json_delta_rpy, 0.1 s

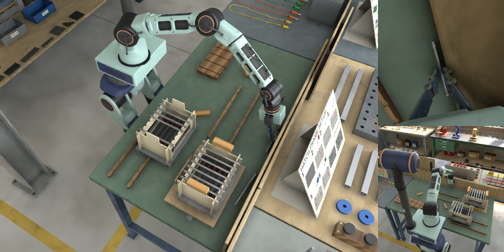R 735 30 24, 24 -1 -97, 97 -1 24, 14. Base. Camera 797 -844 1231, -28 50 -82, 87 49 0

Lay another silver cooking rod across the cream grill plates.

{"arm": {"grip": 0.00}}
